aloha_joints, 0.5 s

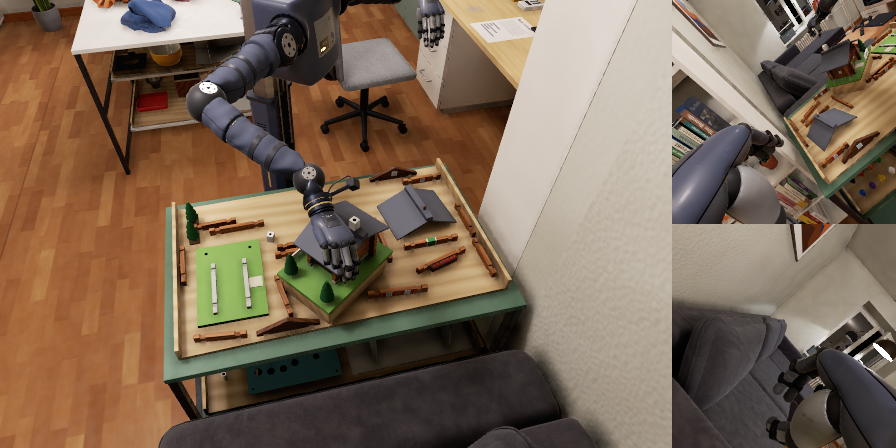R joints 21 95 -38 86 24 -35 74, 514 -733 299, 29 -42 -86, 73 -49 48, 24, tips 15 27 124, 24 66 125, 6 66 125, -10 40 66, -22 39 60. L joints 30 66 -6 135 99 -71 -6, 389 190 380, 13 -22 -97, -48 84 -26, 96, tips 15 12 123, 21 -106 124, 4 -106 125, -13 -107 122, -28 -104 102. Torso joints 719. Base. Camera 761 -1304 1144, -28 61 -74, 91 42 -1
[0.527, 1.150, -0.107, 2.352, 1.722, -1.243, -0.110, 1.00, 0.015, 0.012, 0.123, 0.021, -0.106, 0.124, 0.004, -0.106, 0.125, -0.013, -0.107, 0.122, -0.028, -0.104, 0.102, 0.371, 1.662, -0.659, 1.506, 0.421, -0.603, 1.297, 0.25, 0.015, 0.027, 0.124, 0.024, 0.066, 0.125, 0.006, 0.066, 0.125, -0.010, 0.040, 0.066, -0.022, 0.039, 0.060, 0.719, 0.000, 0.000, 0.000]

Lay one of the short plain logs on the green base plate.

[0.532, 1.150, -0.108, 2.351, 1.725, -1.245, -0.109, 1.00, 0.015, 0.012, 0.123, 0.021, -0.106, 0.124, 0.004, -0.106, 0.125, -0.013, -0.107, 0.122, -0.028, -0.104, 0.102, 0.261, 1.486, -0.350, 1.330, 0.579, -0.805, 0.843, 0.25, 0.015, 0.027, 0.124, 0.024, 0.066, 0.125, 0.006, 0.066, 0.125, -0.010, 0.040, 0.066, -0.021, 0.040, 0.060, 0.718, 0.000, 0.000, 0.000]
